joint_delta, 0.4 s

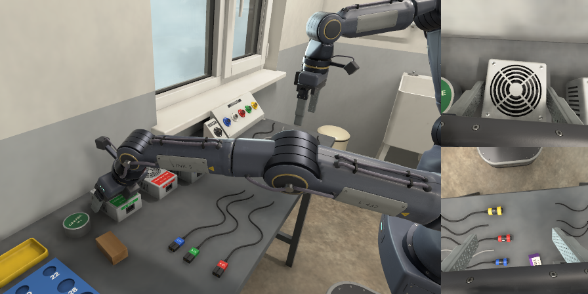R joints -31 33 7 81 -20 80 43, 445 3 225, 0 0 -100, 0 100 0, 110. L joints 18 75 4 17 -11 51 -23, 793 403 22, 54 -2 -84, -5 -100 -1, 88. Torso joints 437. Camera 265 759 508, 45 -75 -48, -84 -54 6

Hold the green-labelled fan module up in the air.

R500500500500500500500500 L500500500500500501501470
